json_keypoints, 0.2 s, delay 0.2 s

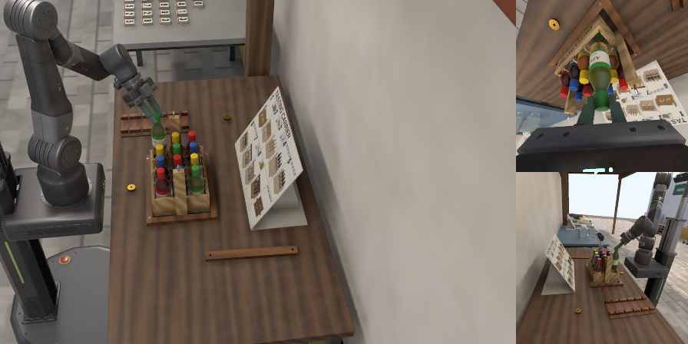R 368 134 257, 48 -37 -80, 61 79 0, 25. Base. Camera 438 -1366 1500, 13 69 -71, 99 -14 4
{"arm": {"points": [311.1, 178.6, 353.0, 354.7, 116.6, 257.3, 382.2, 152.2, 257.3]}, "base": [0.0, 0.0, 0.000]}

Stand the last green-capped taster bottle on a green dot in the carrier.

{"arm": {"points": [312.0, 176.4, 325.2, 363.3, 124.3, 229.5, 375.6, 140.1, 229.5]}, "base": [0.1, 0.0, 0.000]}
